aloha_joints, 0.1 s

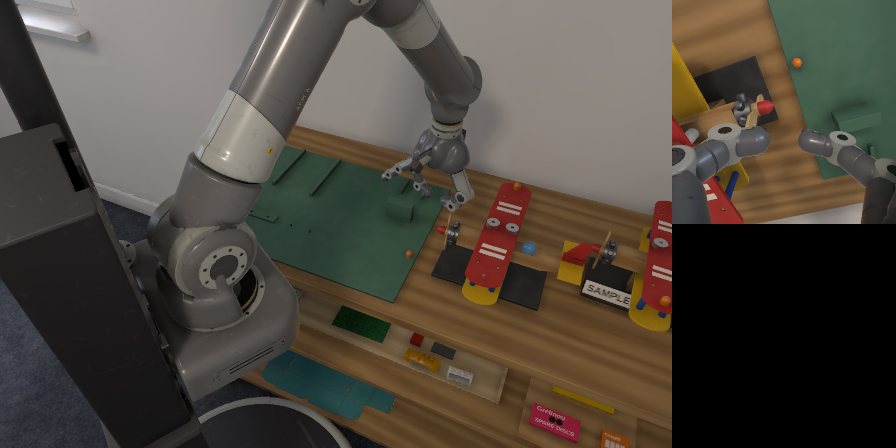R joints -4 32 5 104 -18 51 -101, 593 81 930, 0 0 -100, -16 99 0, 25, tips 0 -25 158, 30 125 157, 0 23 160, -30 125 157. Torso joints 772. Base. Camera -50 -518 1636, 40 63 -67, 84 -55 -2
[-0.077, 0.564, 0.095, 1.820, -0.307, 0.882, -1.755, 0.16, 0.000, -0.025, 0.158, 0.030, 0.125, 0.157, 0.000, 0.023, 0.160, -0.030, 0.125, 0.157, 0.772, 0.000, 0.000, 0.000]

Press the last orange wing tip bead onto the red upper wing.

[-0.085, 0.578, 0.109, 1.922, -0.295, 0.747, -1.732, 0.16, 0.000, -0.025, 0.158, 0.030, 0.125, 0.156, 0.000, 0.023, 0.160, -0.030, 0.125, 0.157, 0.772, 0.000, 0.000, 0.000]
